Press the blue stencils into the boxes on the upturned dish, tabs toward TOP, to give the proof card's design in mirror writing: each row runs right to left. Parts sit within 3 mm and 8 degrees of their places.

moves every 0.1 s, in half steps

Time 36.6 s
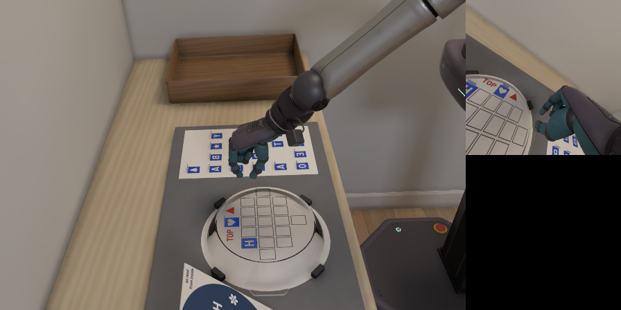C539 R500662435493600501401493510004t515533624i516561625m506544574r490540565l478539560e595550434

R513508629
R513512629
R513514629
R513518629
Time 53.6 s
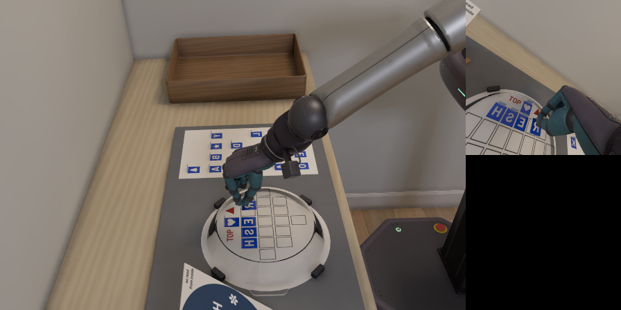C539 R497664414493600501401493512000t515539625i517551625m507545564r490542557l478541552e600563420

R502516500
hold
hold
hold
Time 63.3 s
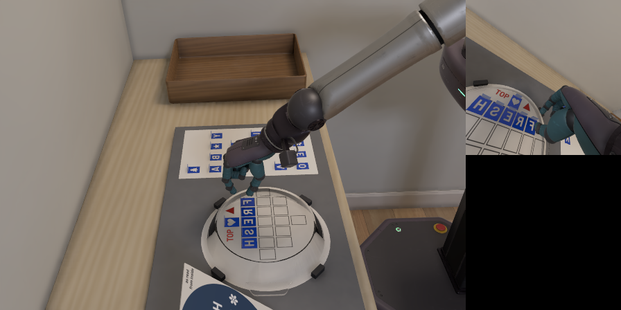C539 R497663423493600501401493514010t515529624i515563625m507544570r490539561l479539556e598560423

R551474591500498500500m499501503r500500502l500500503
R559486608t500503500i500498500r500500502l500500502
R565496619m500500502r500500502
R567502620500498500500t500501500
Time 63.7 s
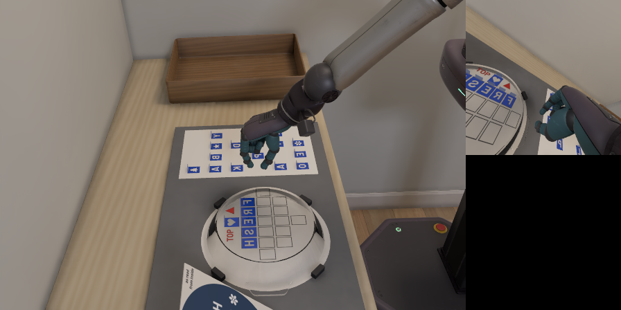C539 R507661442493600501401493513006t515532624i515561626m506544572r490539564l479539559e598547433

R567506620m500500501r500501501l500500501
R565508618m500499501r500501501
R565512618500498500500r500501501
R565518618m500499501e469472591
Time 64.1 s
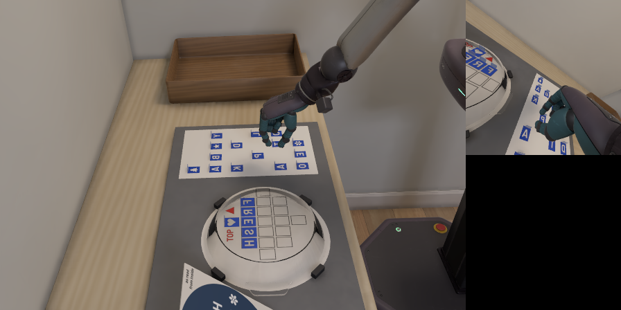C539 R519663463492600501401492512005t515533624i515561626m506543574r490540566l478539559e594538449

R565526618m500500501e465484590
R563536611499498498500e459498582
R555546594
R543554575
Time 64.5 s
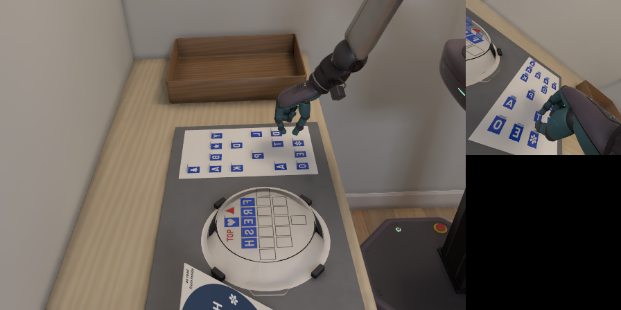C539 R529670481493600501401493511005t515533624i515561626m506543574r490540566l478539559e587537463

R528556546
R515552524
R504538507
R501526502
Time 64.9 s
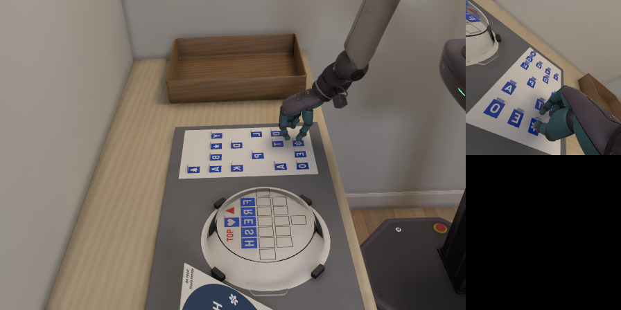C539 R531678485493600500401493511005t515533624i515561626m506544574r490540566l478539559e579544466

hold
R501506502
hold
hold
hold
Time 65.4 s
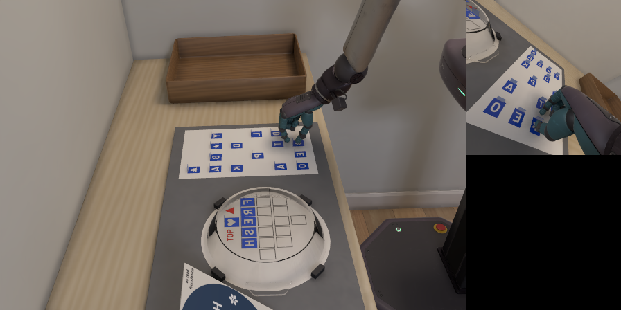C539 R531680485494600501401493511005t515533624i515561626m506544574r490540566l478539559e578546466

Rt500505500i501495500
hold
Rt500505500i501494500
Rt500505500i500495500
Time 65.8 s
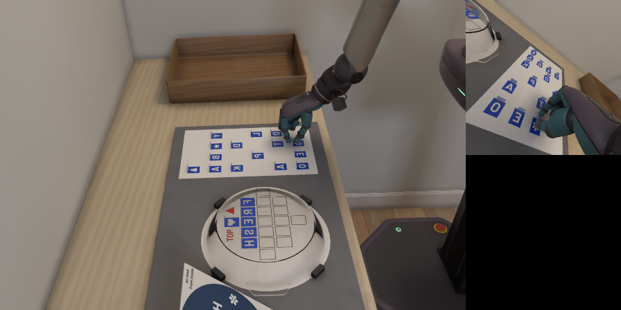C539 R531679485494600501401493511000t515538624i516555626m506544574r490540566l478539559e578546466

Rt500504500i500495500
Rt500505500i500496500
R502496500t500503498i501495498m500500499
R502480500t501506497i502492497m500500497r500500497l501500498
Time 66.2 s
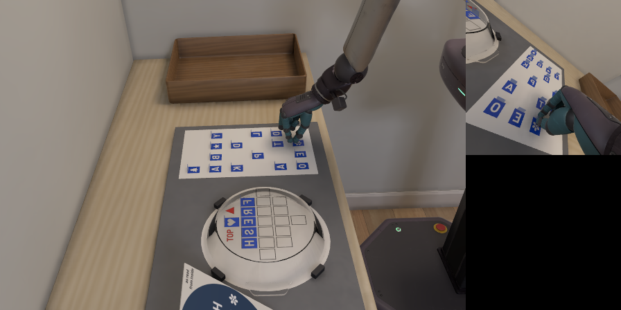C539 R531679485494600501401493511000t515540624i517553626m506544574r490540566l478539559e578546466

R501458496t501506497i501493497
R496442476t501508498i501493498m500500497r500500497l501500497
R488436448m500500497r500500497
R478442414m500500497r500500497l500500498
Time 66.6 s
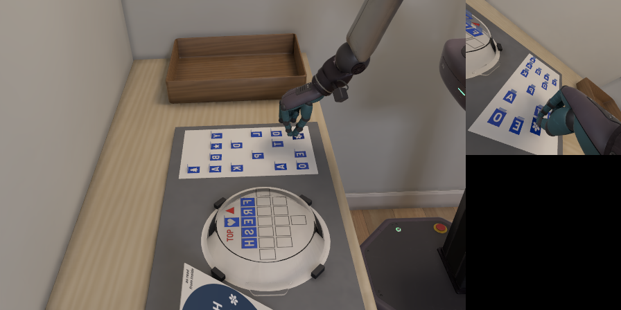C539 R529670480493600501401493511000t515541624i517552626m507544570r490540561l479539556e585539464

R472452392m500500497r500500497l500500498
R469464379
R470472375m500500497r500501498l500501498
R470478373
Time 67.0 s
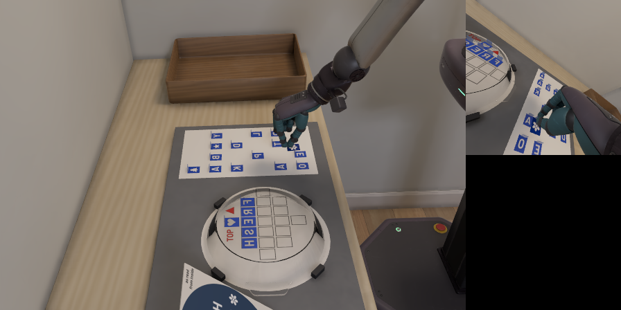C539 R524664459494600501401494511000t515541624i517552626m507544566r490541559l479540554e595537450

R470482373
R468484372m500501499r499501499l500501499
R468488372
R468490372
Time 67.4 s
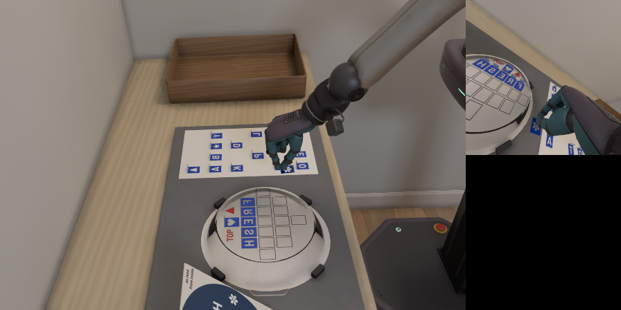C539 R518661436494600501401494511000t515541624i517552626m507545565r490542558l478541553e605543432

R468492372500502502500
R468492372
R468494372
R468496372
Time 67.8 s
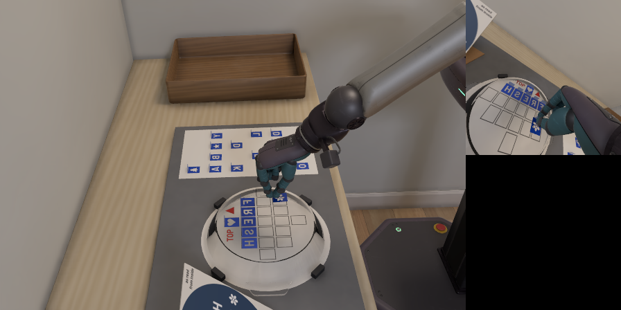C539 R512660413493600501401493512000t515541624i517552626m507545565r490542558l478541553e613555417

R468500374
R470502381
R474506392
R478510414
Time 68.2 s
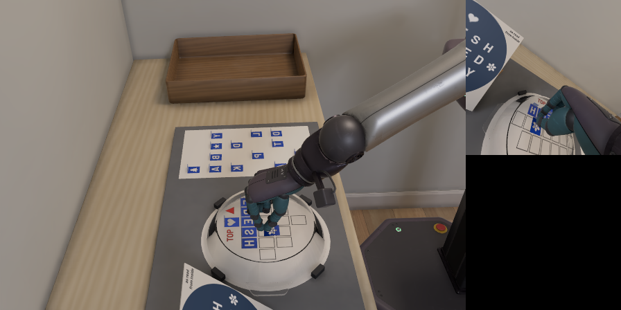C539 R507661392493600501401493512000t515541624i517552626m507545565r490542558l478541553e615569409

R485518438
R492522467
R497524487
hold
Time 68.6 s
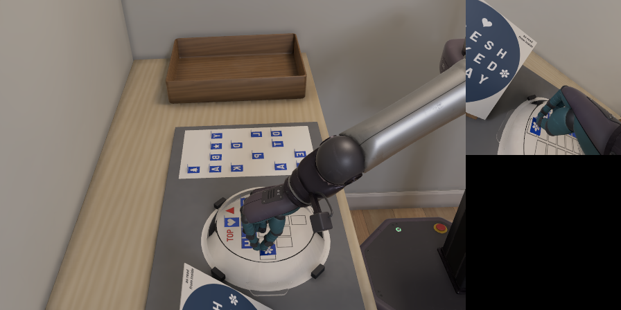C539 R505665386493600501401493512000t515541624i517552626m507545565r490542558l478541553e613577407

R501506502
R501500502
hold
hold
R503504503500502500500
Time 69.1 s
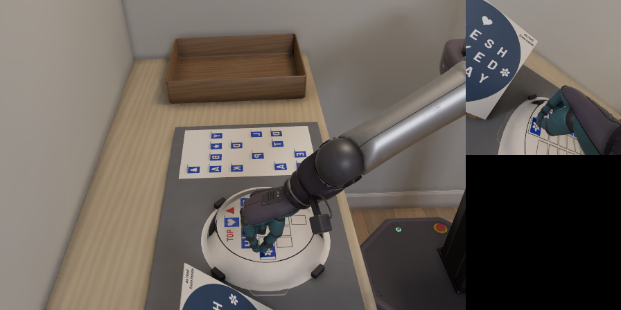C539 R505666386493600500401493512000t515541624i517552626m507545565r490542558l478541553e613578407

R503510503
R503516503
R501514502
R501510504
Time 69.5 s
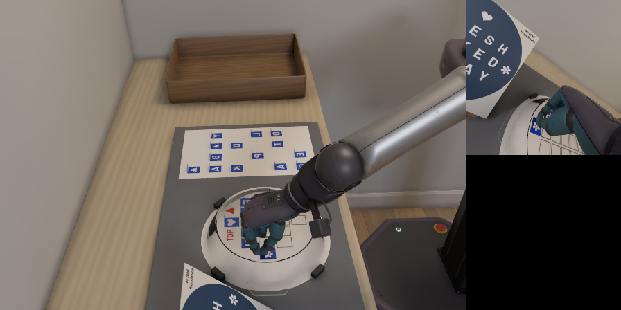C539 R505668386493600501401493513000t515541624i517552626m507545565r490542558l478541553e613579407

hold
hold
R501508502t501503499i500496499
Rt500501500i500501500
Rt500498500i500502500
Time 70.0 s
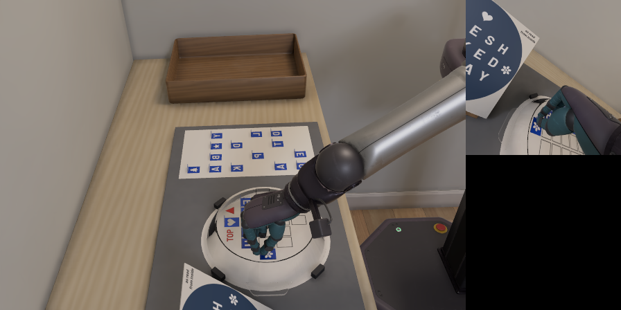C539 R505668386493600500401493513000t515540624i517552626m507545565r490542558l478541553e613579407

R501502504t501495500i500504500
R503486505t500491500i498513501m500499502r500500502l500500501
R502466509t500490500i498515500m500499505r500498503
R499456537t500494500i498512499m500499507r500499506l501497503
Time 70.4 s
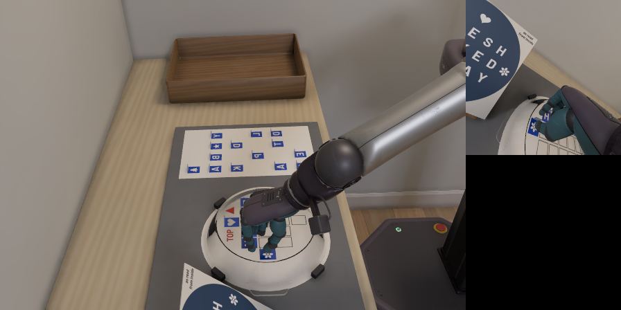C539 R505665386493600501401493513006t515531624i515562627m507544568r490540560l478541554e613578407

R492460572t500499500i499503499m500500503l501498504
R488474606t500502500i500498499m500500502r500500504l500500503
R483486626m500500502l500500503
R482492636i500497499r500500502
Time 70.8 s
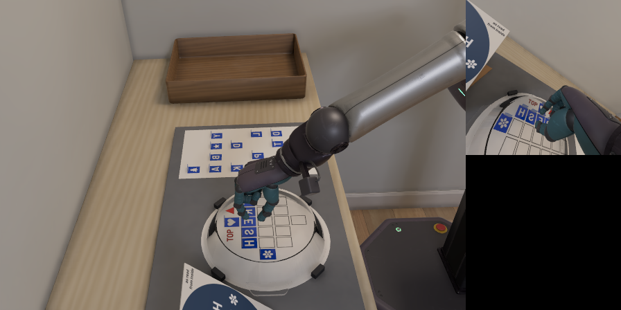C539 R502661404493600501401493513005t515532624i515562625m507543572r490540565l478539558e610567412

R484496638500498500500m500500502
R484500638i500499500l501500501
R484502638
R482504638
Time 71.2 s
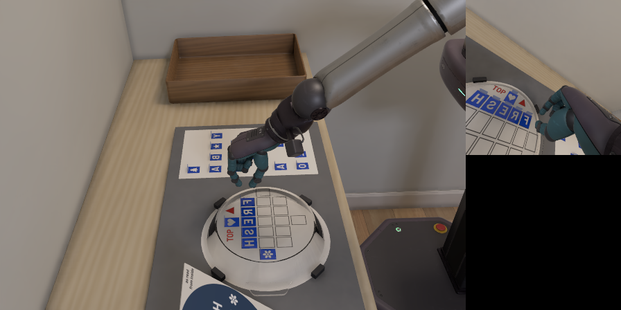C539 R499662428493600501401493512004t515533624i515561625m507543574r490540566l479539559e599556425

R482504638
R482508638
R484510638500498500500
R484514636
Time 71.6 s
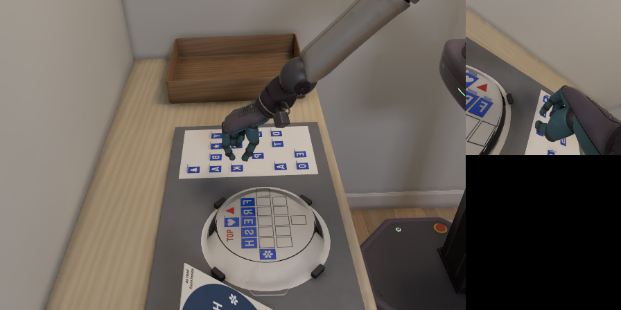C539 R495664452493600501401493511004t515533624i515561625m507543574r490540566l479539559e587549444

R482516636
R483522634
R483530632
R485540616
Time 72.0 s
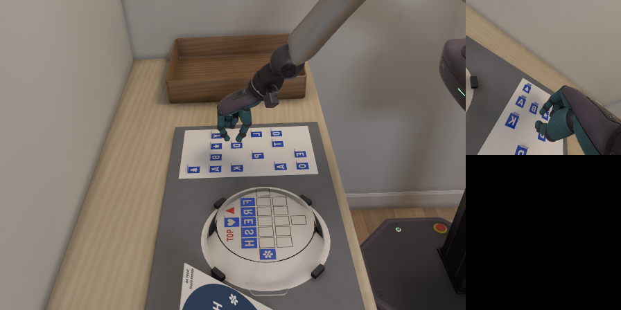C539 R492668475493600501401493511004t515533624i515561625m507543574r490540566l479539559e577547467

R489548594
R494550558
R499548529
R502538509
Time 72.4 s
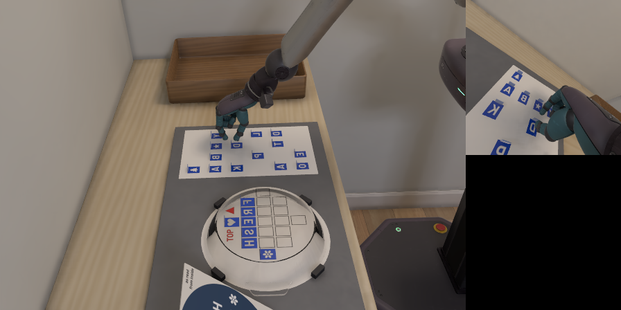C539 R491677485494600501401494511004t515533624i515561625m507543574r490540566l479539559e571553480

R502526500
R502514500
hold
hold
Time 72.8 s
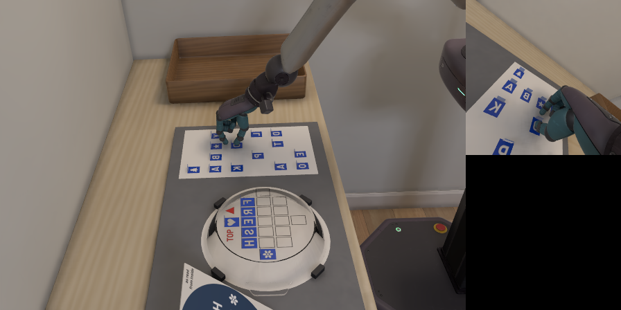C539 R490679485493600501401493511004t515533624i515561625m507543574r490540566l479539559e569555480

hold
Rt500504500i500495500
hold
Rt500504500i501495500
Rt500504500i501495500
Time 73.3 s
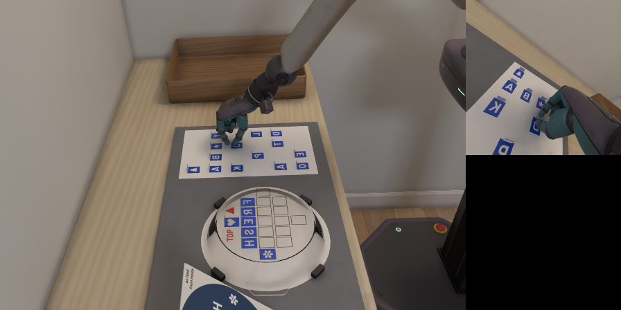C539 R491680485493600501401493511000t515537624i516556626m507543574r490540566l479539559e569555480

Rt500504500i501495500
Rt500504500
R502496500t500504500i500498499
R502478500t500501500i500496499
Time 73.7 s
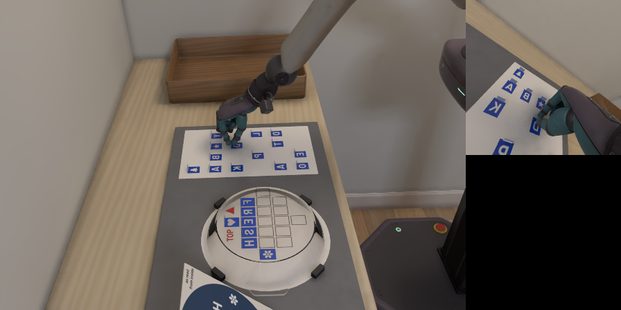C539 R491679485493600501401493511000t515540625i516553626m507543574r490540566l479539559e569555480

R503458497t501505498i501492497m500500499r500500498l500500499
R506438475t501506497i502490497m500500497r500500497l500500497
R510434445t501508497
R517440409m500500497r500500497l501500497
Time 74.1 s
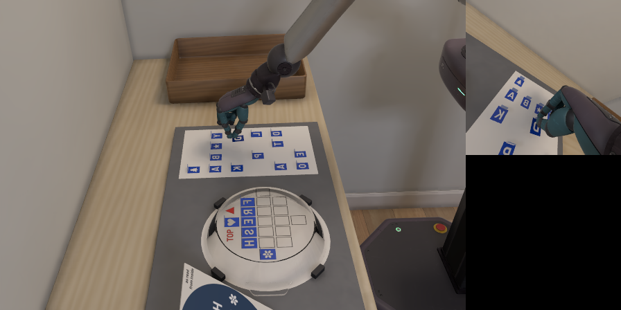C539 R491669479493600500401493511000t515539624i517551626m507543571r490540563l479539557e573549476

R518450387m500500497r500500497
R522462373m500500497l500501498
R523472370m500500497r500500497l500501498
R523478368
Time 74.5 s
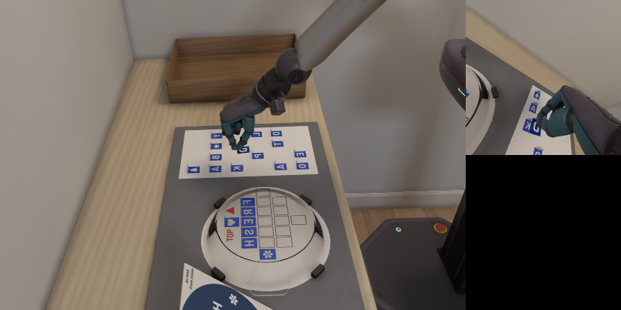C539 R495663457493600500401493511000t515539624i517551626m507543567r490540560l479540554e582546455

R521482367m500500497r500501498l500501498
R523486368
R522488365
R524490366m500501499r500501499
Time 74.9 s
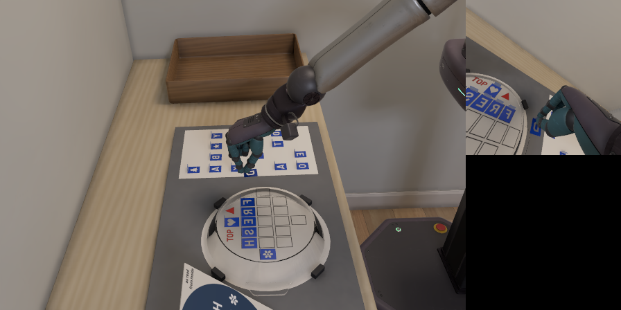C539 R498661433493600501401493511000t515539624i517551626m507544565r490541558l478541552e594551433

R524492366
R523496368
R523498368500502500500
R521502375
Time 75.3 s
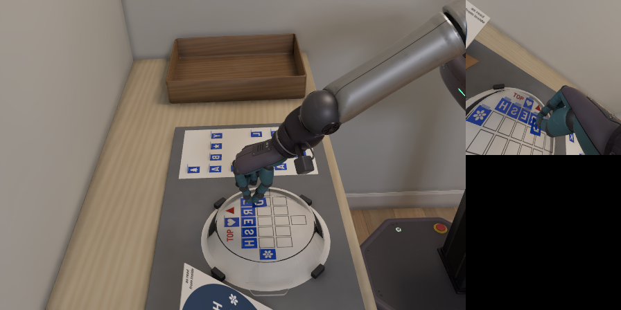C539 R502661410494600501401494512000t515539624i517551626m507544564r490542558l478541552e606561418

R520504388
R517512409
R513518433500500502500
R507524463
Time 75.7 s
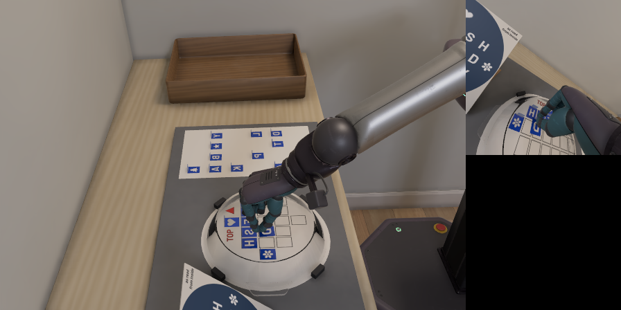C539 R505663394493600501401493512000t515539624i517551626m507544564r490542558l478541552e612570410

R504524484
hold
R501506502
R501500502
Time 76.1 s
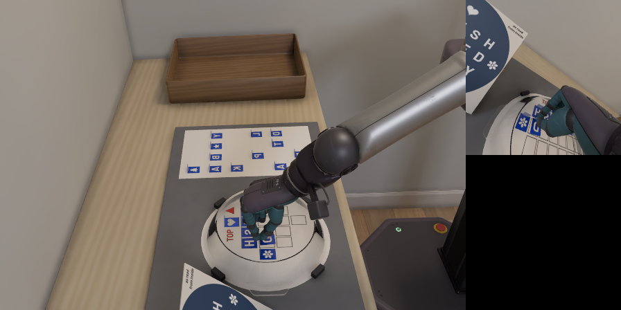C539 R505666393493600501401493512000t515539624i517551626m507544564r490542558l478541552e613574409

hold
hold
R501504502500508500500
R499510504500514500500
R501516502
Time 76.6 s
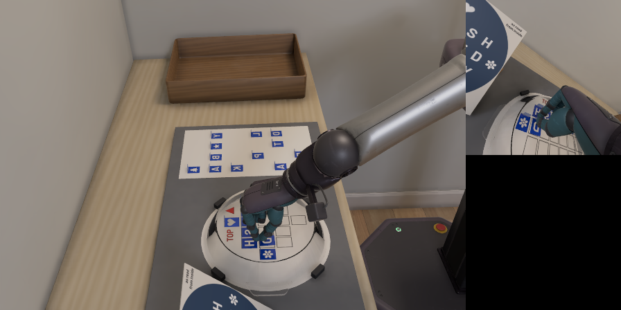C539 R505667393493600501401493516000t515539624i517551626m507544564r490542558l478541552e613576408

R501514502500506500500
Rt502508498i500494498r500501499
R501506502
hold
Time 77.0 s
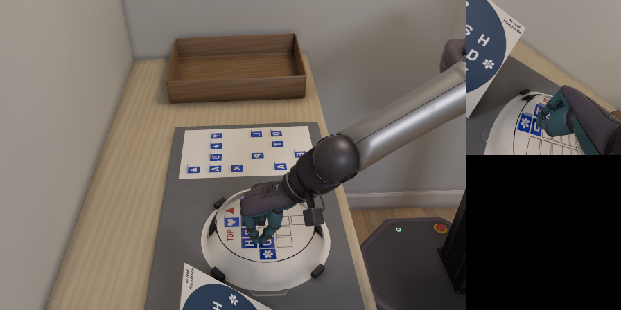C539 R505668393493600501402493518000t515540624i517551626m507544564r490542557l478541552e613578407

hold
Rt502506498i501495498
R501508502t501502499i500498499
Rt500499500i500501500
R503502503t500497500i499504501
R503486505t500495500i498510502
R506466510t501491500i498516501m500499505r500500503l500499503
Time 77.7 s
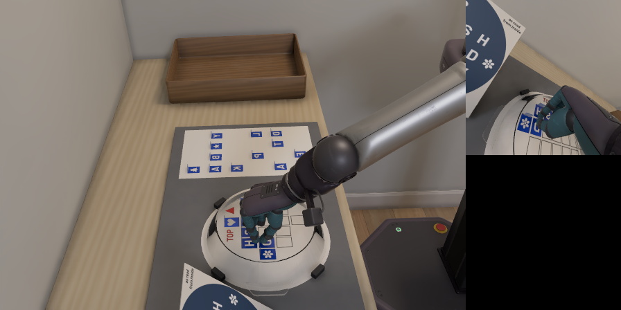C539 R504668393493600501402493518000t514537624i516553626m507544564r490542557l478541552e613578407

R512456534i498515500m500500506r500499504
R523458566t500498500i499507499m500500504
R533474597500498500500t500502500i500498499m500500502r500500502l500500502
R540484617500496500500m499500502r500500502
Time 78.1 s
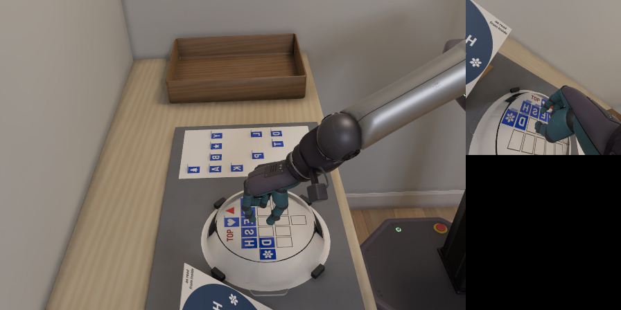C539 R507662402493600501402493518008t515532624i515564626m507544570r490542561l478540555e615568410

R544494627500496500500l500500502
R546498629500496500500m500500502r500500502
R544502629i500499500m500500502r500500502l500500502
R544504629500496500500m500500502
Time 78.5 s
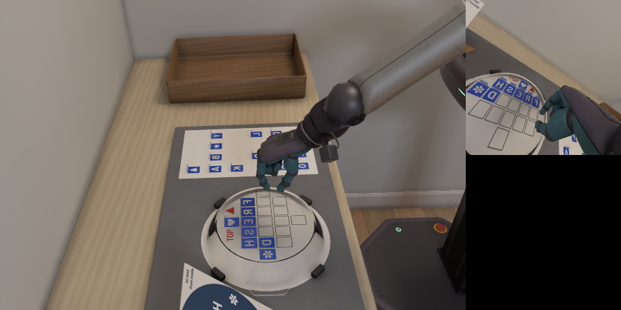C539 R515661424493600501401493515005t515533624i515561626m506544572r490542564l478540558e612553419

R544508629m500500502r500500502l501500501
R544512629500496500500r500499501
R544516629r500499501l501499501
R544518627500496498500r500499501
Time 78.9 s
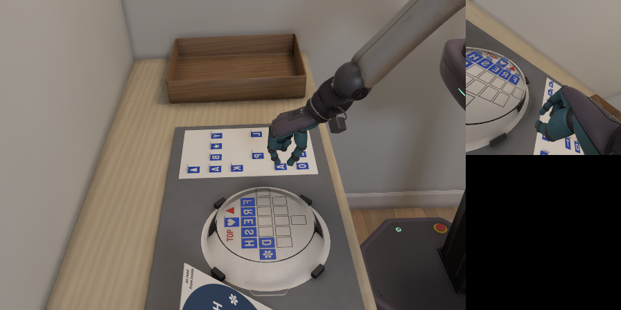C539 R522663446493600501401492514004t515533624i515561626m506544574r490541565l479540559e603542435

R543524624500496498500
R542532620500496500500
R536544604
R529550582500498500500
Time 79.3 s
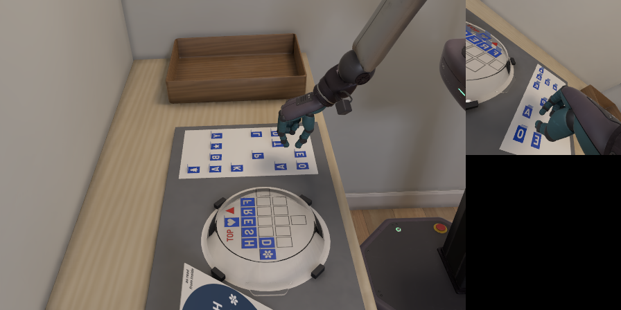C539 R529669467493600501401493511004t515533624i515561626m506544574r490540566l479539559e591538452

R518552550
R510548525
R506540510
R503528505
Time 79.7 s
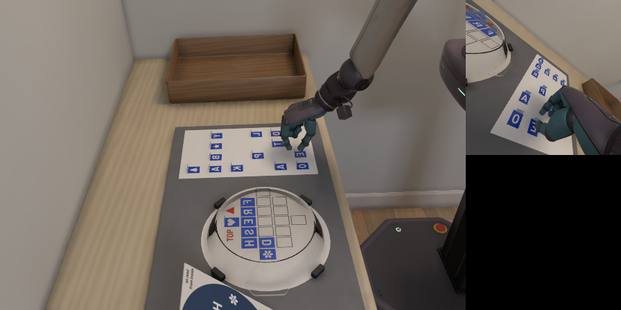C539 R531678473493600501401493511004t515533624i515561626m506544574r490540566l479539559e583545455

hold
hold
hold
Rt500504500i501494500
hold
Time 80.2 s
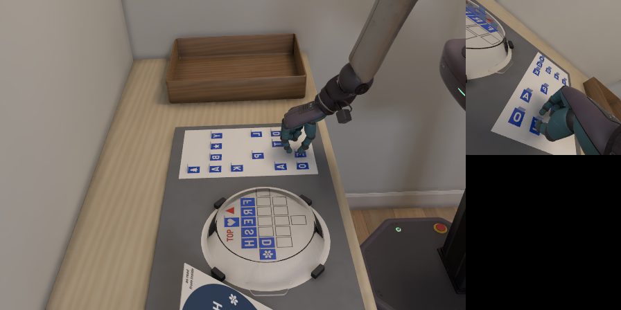C539 R531679474493600501401493511003t515534624i516559626m506544574r490540566l479539559e582546455

Ri501494500
Rt500504500i501494499
hold
Rt500504500i500499500
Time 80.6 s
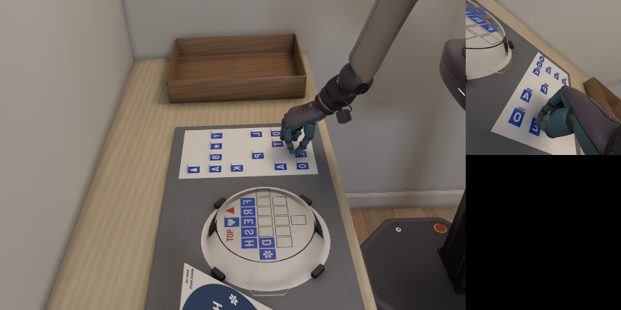C539 R531679474493600501401493511000t515538624i517552625m506544574r490540566l479539559e582546455

Rt500501499i500498499
Rt501505498i501493498m500500498r500500498l500500499
R502496500t501505498i501492497m500500497r500500497l500500497
R502480500t501506498m500500497
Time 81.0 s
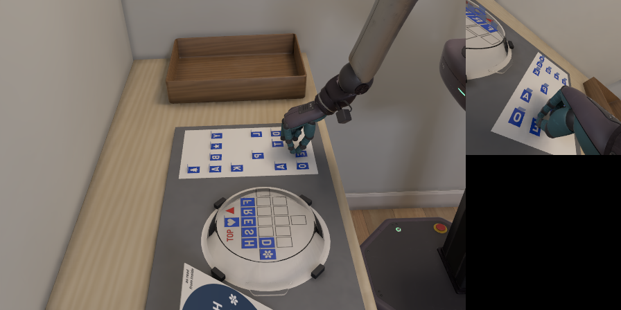C539 R531679474493600501401493511000t515539624i517551625m506544572r490540564l479539558e582546455

R500458498m500500497r500500497l501500497
R493438478m500500497r500500497
R485432453m500500497r500500497l501501498
R473436421m500500497r500500497l500501498
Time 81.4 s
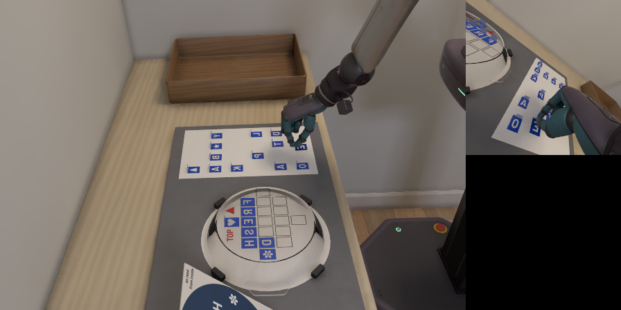C539 R530671470493600501401493511000t515539624i517551625m506544568r490540561l479539555e589539454

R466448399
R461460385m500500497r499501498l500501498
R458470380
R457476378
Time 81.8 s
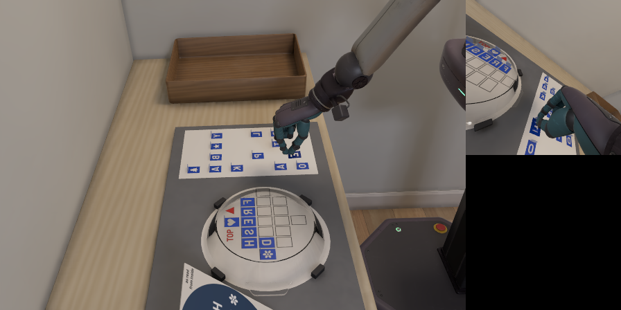C539 R523663451493600501401493511000t515539624i517551625m506544565r490541558l479541553e600539441

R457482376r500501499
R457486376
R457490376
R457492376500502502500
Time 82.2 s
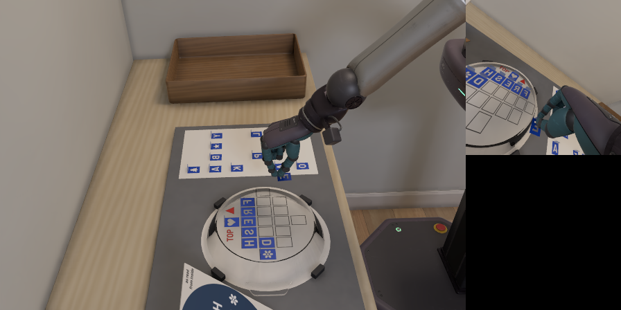C539 R515661429493600501401493511000t515539624i517551625m506544564r490542558l479541552e608548425

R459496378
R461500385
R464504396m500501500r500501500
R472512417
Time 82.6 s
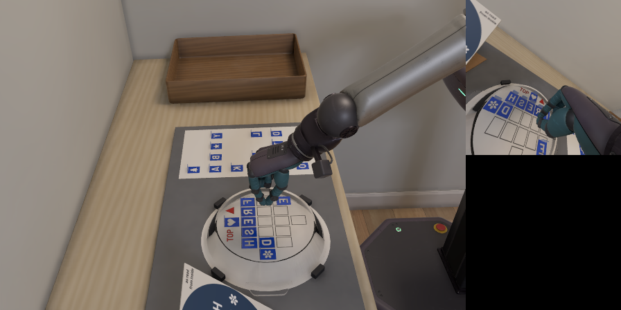C539 R508661408493600501401493512000t515540623i517550625m506544564r490542558l479541552e613562413

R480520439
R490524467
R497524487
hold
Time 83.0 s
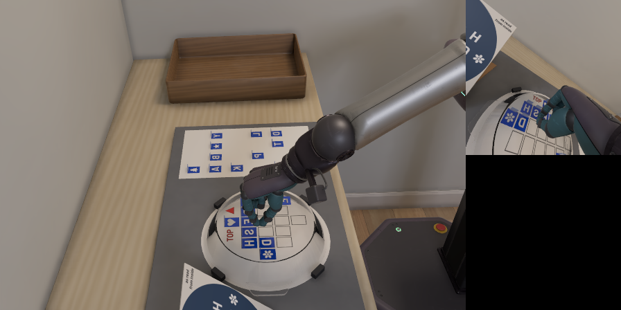C539 R505665400493600501401493512000t515540624i517550625m506545564r490542558l479541552e612570410

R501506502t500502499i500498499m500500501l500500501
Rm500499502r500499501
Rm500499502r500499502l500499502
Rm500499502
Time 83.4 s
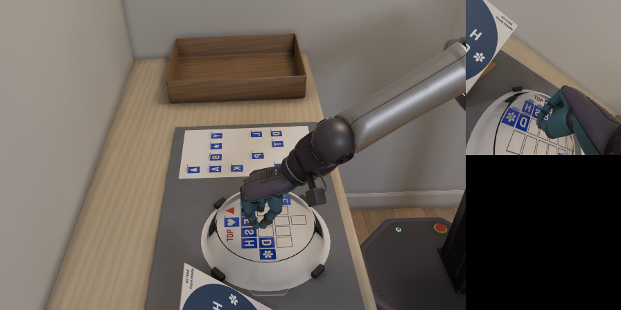C539 R505666400493600501401493512000t515539623i517551625m506544566r490541559l478541553e612571410

R501496502
R503480503t501501500i500501500m500500503r500500502l501500502
R504462507t500497501i499506501m500500505r500500503l500500502
R514452526t500494501i499509501m500500506r500500504
